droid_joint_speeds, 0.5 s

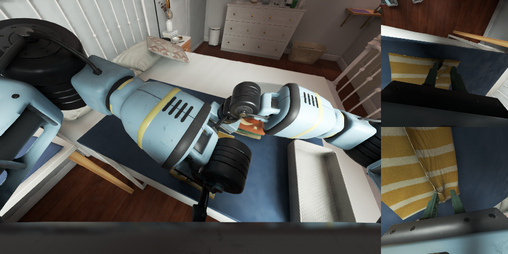R joints 104 36 -78 111 -113 74 -79, 526 -73 829, 28 32 -91, 39 82 41, 30. L joints 135 -3 -108 117 -87 93 -87, 341 14 831, 21 36 -91, 37 83 42, 30. Torso joints 336. Base. Head 0 52. Camera 213 0 1230, 62 0 -78, 0 -100 0

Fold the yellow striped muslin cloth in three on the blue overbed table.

[0.13, -0.12, -0.10, -0.07, 0.07, 0.35, 0.03, 0.73, -0.07, 0.18, 0.10, 0.13, -0.14, -0.23, 0.02, 0.73, 0.000, 0.000, 0.000, 0.000, 0.00, 0.00]
